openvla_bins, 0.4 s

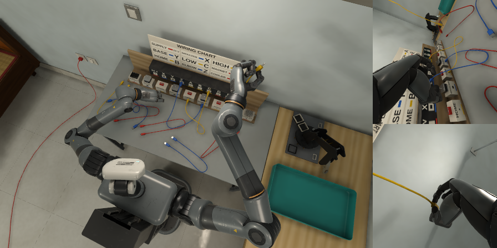R 232 -180 677, 86 -47 20, -49 -87 6, 1, tips 17 32 108, 25 54 109, 6 45 63, -14 43 56. L -173 -157 1228, 23 -18 96, -97 -12 21, 15, tips 18 -24 108, 26 -68 109, 6 -43 74, -13 -40 66. Base. Camera 2108, 0 -34 -94

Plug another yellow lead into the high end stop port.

124 146 183 128 128 128 0 128 128 128 128 128 128 128 128 128 128 128 128 128 128 128 128 128 128 41 128 128 128 128 128 128 128 128 128 128 128 128 128 128 128
